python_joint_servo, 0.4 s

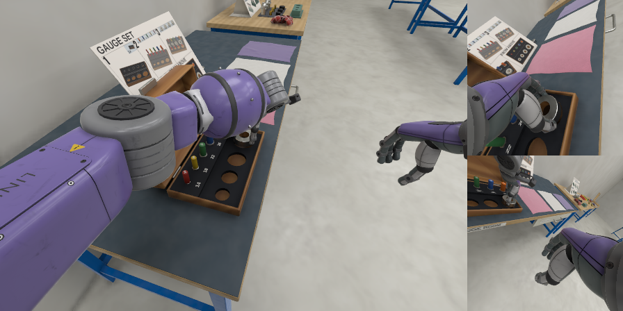R joints 52 87 -24 125 69 -59 32, 456 -324 963, 0 0 -100, 99 17 0, 41, tips 15 19 125, 21 75 125, 4 74 126, -12 75 122. L joints 108 -8 -95 40 49 -74 84, 678 -37 865, -1 0 -100, -89 -45 1, 56, tips 16 -13 124, 22 -83 125, 4 -85 125, -13 -78 122. Torso joints 406. Base. Head 0 46. Camera 176 0 1287, 70 0 -72, 0 -100 0
right.servo_j([0.902, 1.519, -0.416, 2.185, 1.204, -1.025, 0.554])
right.gripper.move(0.041)
right.move_thumb(0.015, 0.019, 0.125)
right.move_index(0.021, 0.075, 0.125)
right.move_middle(0.004, 0.074, 0.126)
right.move_ring(-0.012, 0.075, 0.122)
left.servo_j([1.888, -0.133, -1.661, 0.705, 0.859, -1.287, 1.473])
left.gripper.move(0.056)
left.move_thumb(0.016, -0.013, 0.124)
left.move_index(0.022, -0.083, 0.125)
left.move_middle(0.004, -0.085, 0.125)
left.move_ring(-0.013, -0.078, 0.122)
torso.move(0.406)
base.move(0.000, 0.000, 0.000)
head.move(0.001, 0.799)

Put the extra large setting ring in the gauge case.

right.servo_j([0.901, 1.521, -0.416, 2.186, 1.203, -1.023, 0.555])
left.servo_j([1.885, -0.130, -1.662, 0.716, 0.855, -1.290, 1.482])
left.gripper.move(0.041)
left.move_thumb(0.018, -0.048, 0.115)
left.move_index(0.020, -0.061, 0.122)
left.move_middle(0.004, -0.073, 0.123)
left.move_ring(-0.013, -0.074, 0.121)
head.move(0.001, 0.797)
